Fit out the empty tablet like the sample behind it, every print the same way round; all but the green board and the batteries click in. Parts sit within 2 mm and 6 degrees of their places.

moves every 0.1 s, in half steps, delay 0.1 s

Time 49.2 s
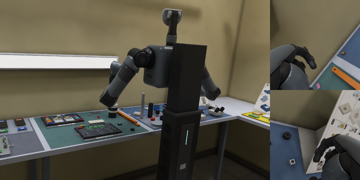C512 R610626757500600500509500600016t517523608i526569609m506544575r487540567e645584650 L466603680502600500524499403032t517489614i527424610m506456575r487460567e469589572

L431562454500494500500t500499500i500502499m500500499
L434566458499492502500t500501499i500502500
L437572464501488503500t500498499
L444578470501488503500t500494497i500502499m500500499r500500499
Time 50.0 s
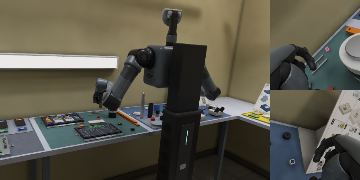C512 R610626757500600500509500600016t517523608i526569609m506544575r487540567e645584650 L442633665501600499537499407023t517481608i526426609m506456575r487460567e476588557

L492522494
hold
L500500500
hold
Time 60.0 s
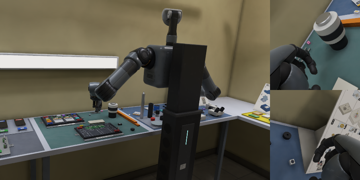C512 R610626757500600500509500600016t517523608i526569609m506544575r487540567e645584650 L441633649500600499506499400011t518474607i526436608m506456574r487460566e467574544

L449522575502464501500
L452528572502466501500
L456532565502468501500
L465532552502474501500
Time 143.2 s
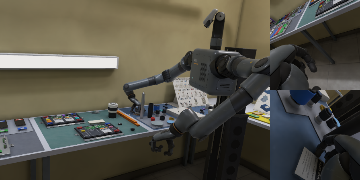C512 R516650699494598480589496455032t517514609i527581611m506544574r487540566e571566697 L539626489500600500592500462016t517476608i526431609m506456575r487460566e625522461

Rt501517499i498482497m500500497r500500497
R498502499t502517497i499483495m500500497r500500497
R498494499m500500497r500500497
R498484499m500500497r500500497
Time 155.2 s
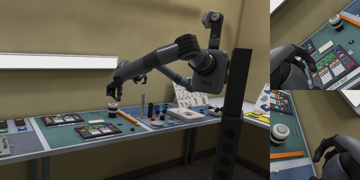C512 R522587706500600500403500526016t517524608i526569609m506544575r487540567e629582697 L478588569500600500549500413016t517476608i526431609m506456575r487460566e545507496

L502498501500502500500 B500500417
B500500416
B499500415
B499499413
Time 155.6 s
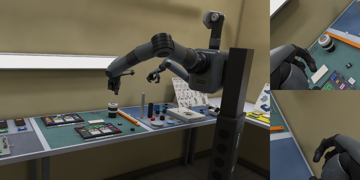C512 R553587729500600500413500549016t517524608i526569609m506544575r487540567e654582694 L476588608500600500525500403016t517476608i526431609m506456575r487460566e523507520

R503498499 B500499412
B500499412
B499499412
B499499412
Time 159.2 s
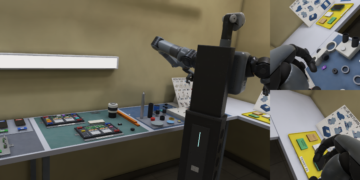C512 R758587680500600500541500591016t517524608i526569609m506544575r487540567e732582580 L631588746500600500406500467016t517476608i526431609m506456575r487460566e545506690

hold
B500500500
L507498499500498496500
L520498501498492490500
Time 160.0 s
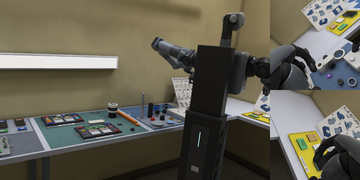C512 R758587680500600500541500591016t517524608i526569609m506544575r487540567e732582580 L640586748517598500413515453016t517476608i526431609m506456575r487460566e545508691

L540496519495458468500
L531500528493450467500
L514508533489442469500
L495518534486434475500
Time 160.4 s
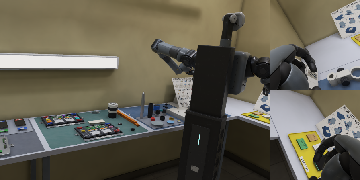C512 R758587680500600500541500591016t517524608i526569609m506544575r487540567e732582580 L647586754539592505442529424016t517476608i526431609m506456575r487460566e545512692

L477532531485430481500e496530503
L453548525483428489500e491530500
L429564514479426498500e492528498
L411570505478426507500e496528498
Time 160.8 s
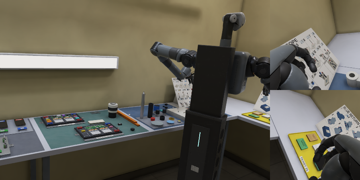C512 R758587680500600500541499591016t517524608i526569609m506544575r487540567e732581580 L638596759542589515492521403016t517476608i526431609m506456575r487460566e544518692

L397582488476430515500e491526495
L393578472475436521500e494526494
L396572458475444525500
L404564446476452528500
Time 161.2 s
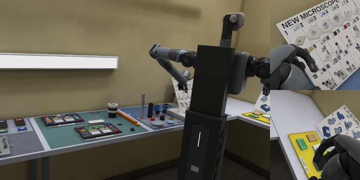C512 R758587680500600500541500591016t517524608i526569609m506544575r487540567e733582580 L615613754522596514537505407016t517476608i526431609m506456575r487460566e542522691

L415552443477460526500e494518494
L430540444481468524500e494518494
L447528456485476519500e495512497
L465518468488484514500e496512498
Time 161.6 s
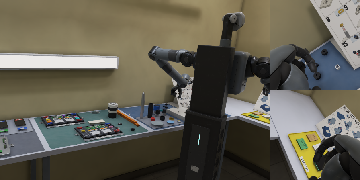C512 R758587680500600500541499591016t517524608i526569609m506544575r487540567e732582580 L599622742504600503558501419016t517476608i526431609m506456575r487460566e541525690

L483508482
L494502494498498504500
L498500499499500502500
hold
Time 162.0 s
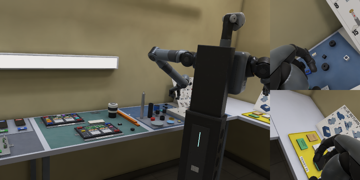C512 R758587680500600500541500591016t517524608i526569609m506544575r487540567e732582580 L596623739500600500561500421016t517476608i526431609m506456575r487460566e541526690

hold
L503510515500492500500t500498500
L505522530500484500500t500497499i500503499m500500499
L509536543500474500500t500498500i500502500m500500501
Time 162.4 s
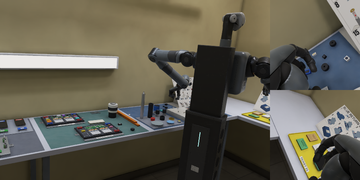C512 R758587680500600500541499591016t517524608i526569609m506544575r487540567e732582580 L597625742500600500566500424014t517475607i526432609m506456575r487460566e542531691

L508544552500468500500t500499500i500502500m500501500
L511546556500468500500t501497499i500503499m500500498r500499498
L511544556500468500500t500501500i500501500m500500499r500500501
L510540553500470500500t500498499i500503499r500500499
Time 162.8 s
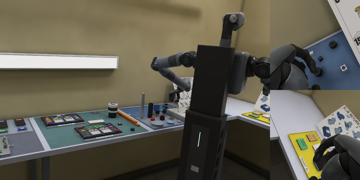C512 R758587680500600500541500591016t517524608i526569609m506544575r487540567e732582580 L599635754500600499582499442010t518473607i526435608m506456573r487460566e550549694

L510536549502472501500t499501501i500499501m500500501r500500501
L507532538502480501500m500500501
L505526525503488499500t500501501
L502516513
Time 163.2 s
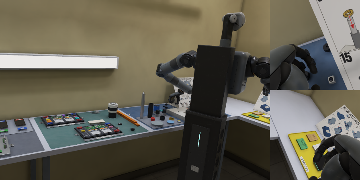C512 R758587680500600500541500591016t517524608i526569609m506544575r487540567e732582580 L600642763500600500590500456011t517473608i526434609m506456575r487460566e560558697

L501504503500498500500
L500500500500500500500
hold
L500502500
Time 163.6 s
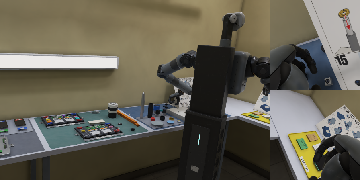C512 R758587680500600500541500591016t517524608i526569609m506544575r487540567e732582580 L600643763500600500590500456011t517473608i526434609m506456575r487460566e561558697

L504514509500502500500
L508526518500504500500
L508528515
L503526506
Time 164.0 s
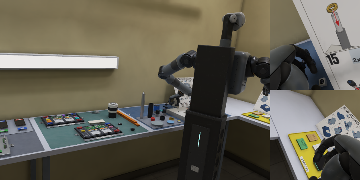C512 R758587680500600500541500591016t517524608i526569609m506544575r487540567e732582580 L602647766500600500589500455011t517473608i526434609m506456575r487460566e564561698

L500518500
L498512499
hold
hold
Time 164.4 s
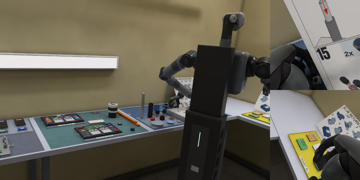C512 R758587680500600500541499591016t517524608i526569609m506544575r487540567e732582580 L602650766500600500589500455011t517473608i526434609m506456575r487460566e565563698

Lt500497500i500503500
Lt500495500i500505500
Li500505500
Li500505500
Li500505500
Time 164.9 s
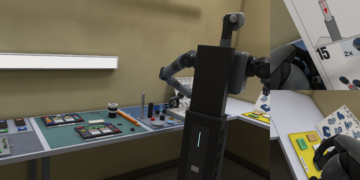C512 R758587680500600500541500591016t517524608i526569609m506544575r487540567e732582580 L602650766500600500589500455005t517469608i525439609m506456575r487460566e565563698

Lt500499500i500505500
Lt500497500i500506500
Lt500499499i500502499
Lt501496497i500503496m500500497r500500498
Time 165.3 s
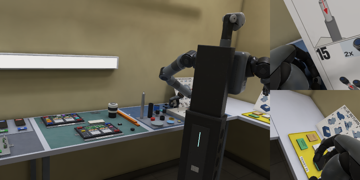C512 R758587680500600500541500591016t517524608i526569609m506544575r487540567e732582580 L602650766500600500589500455002t517469608i525444610m506456575r487460566e565563698

Lt501494496i500505495r500500497
Lt501494497m500500497r500500497
L500494500t501493498i500507497m500500497r500500497
L501486498m500500497r500500497e494488506
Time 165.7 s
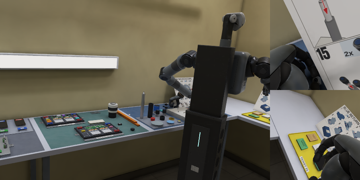C512 R758587680500600500541500591016t517524608i526569609m506544575r487540567e732582580 L602650766500600500589500455002t517468607i525443609m506456571r487459563e565563698

L499478497m500500497r500500497
L497472496m500500497r500500497
L497470494
L497470494m500500497r500499497
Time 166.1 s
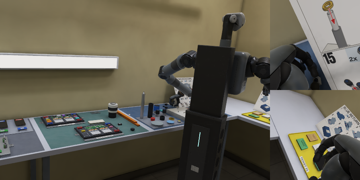C512 R758587680500600500541500591016t517524608i526569609m506544575r487540567e733582580 L601645766500600500589500455001t517468608i525443609m506456567r487459559e562559698

L499482497
L500494500
Lm500499498r500499499
hold
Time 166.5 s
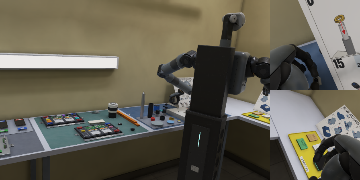C512 R758587680500600500541500591016t517524608i526569609m506544575r487540567e733582580 L601642765500600500589500455001t517468608i525443609m506456565r487458557e561558698

R500496500 L501498498
R501478498 L498490495500508500500
R502456496 L497480494500518500500
R502438496 L493472492500528500500
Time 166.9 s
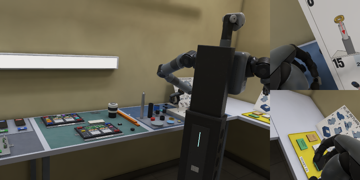C512 R759584680500600500541500591016t517524608i526569609m506544575r487540567e734581582 L601641764500600500587500451002t517468608i525443609m506455563r486458556e559556698

R502430496 L492466489500534500500
R502440496 L491462486500536500500
R502458496499500502500 L492462485500538500500
R501478498 L493462487500538500500
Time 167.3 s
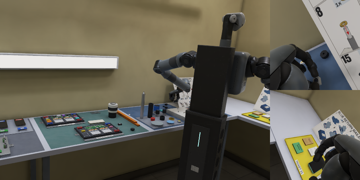C512 R759571679500600500541500591016t517524608i526569609m506544575r487540567e737576586 L599633762500600500572500431002t517468608i525443609m506455563r486458556e550546695

L493462487500536500500e469430490
L493460487500536500500e471428487
L493460487500538500500e474428484
L492462485498538499500
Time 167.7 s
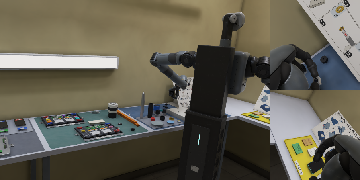C512 R759569679500600500541500591016t517524608i526569609m506544575r487540567e738576587 L598625759500600500550501413002t517468608i525443609m506455563r486458556e544531692

L491460486498536499500
L491458486500536500500
L494458486500536500500
L493460487501534498500
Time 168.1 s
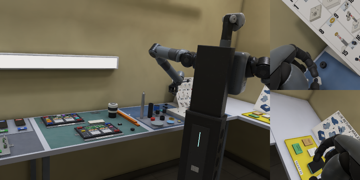C512 R759569679500600500541500591016t517524608i526569609m506544575r487540567e738576587 L596616756500600500524500403002t517468608i525443609m506455563r486458556e542513688

L493464487501530498500
L494472490500522500500
L495478493498516499500
L496488495498508499500
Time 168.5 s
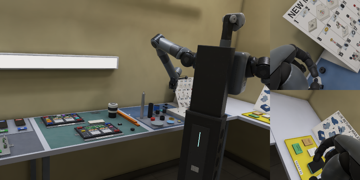C512 R759569679500600500541500591016t517524608i526569609m506544575r487540567e738576587 L595609753500600501504501400002t517468608i525443609m506455563r486458556e545499685

hold
hold
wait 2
B500500501
B500500509
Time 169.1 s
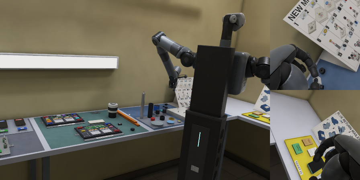C512 R759569679500600500541500591016t517524608i526569609m506544575r487540567e738576587 L595608753500600500502500400002t517468608i525443609m506455563r486458556e545498685

B500500520
B500500527
B500500519
B501500509
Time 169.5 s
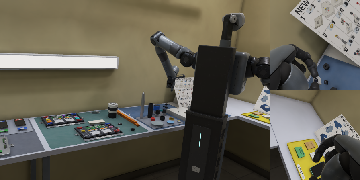C512 R754569686500600500536500593016t517524608i526569609m506544575r487540567e738576593 L586608751500600500507500400002t517468608i525443609m506455563r486458556e540498679

B504500509
B508500519
B512500533
R497500505 L496504503 B516501543
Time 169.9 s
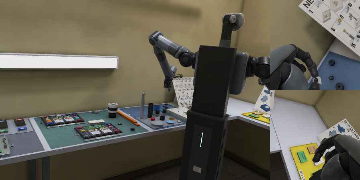C512 R752569693500600500532500595016t517524608i526569609m506544575r487540567e739576601 L581607750500600500511500401002t517468608i525443609m506455563r486458556e537498677

R494500506 B519501553
B522501559
B524501565
L500498500 B527502571
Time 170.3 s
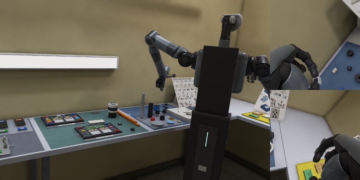C512 R738569719500600500517500599016t517524608i526569609m506544575r487540567e741576628 L560608749500600500527500404002t517468608i525443609m506455563r486458556e529498669

R499500502 B528502577
L497502501 B529502580
B530503581
B531503582
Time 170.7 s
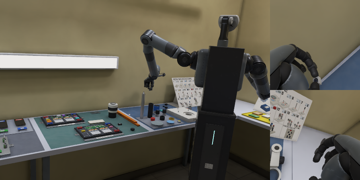C512 R712569752500600500494500600016t517524608i526569609m506544575r487540567e736576665 L533608740500600500548500412002t517468608i525443609m506455563r486458556e520498654

B530503581
B529503576
B528502573
B526502567
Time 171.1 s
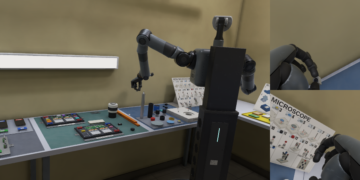C512 R677569779500600500470500595016t517524608i526569609m506544575r487540567e721576699 L506608724500600500568500427002t517468608i525443609m506455563r486458556e515498638

B523502562
B521502556
R502498496 B518502547
B515501537
